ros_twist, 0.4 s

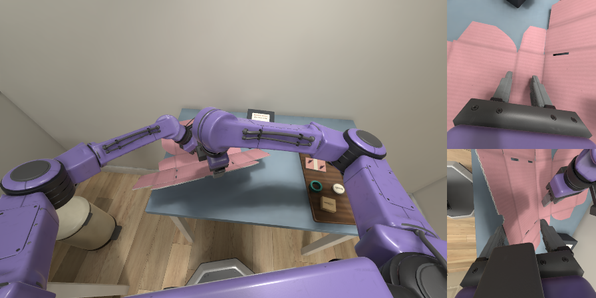R 429 -24 164, 27 3 -96, 95 15 27, 76. L 589 -5 21, 9 -57 -81, -99 -15 -1, 39. Base. Head -8 53. Camera 119 -10 635, 60 -8 -80, -14 -99 0

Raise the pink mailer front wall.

right_twist: {linear: {x: -0.142, y: -0.023, z: -0.150}, angular: {x: 0.08, y: -0.46, z: 0.00}}
right_gripper: {position: 0.075}
left_twist: {linear: {x: 0.000, y: 0.000, z: 0.000}, angular: {x: 0.00, y: 0.00, z: 0.00}}
left_gripper: {position: 0.040}
cmd_vel: {linear: {x: 0.000, y: 0.000}, angular: {z: 0.000}}
head: {pan: 0.00, tilt: 0.00}
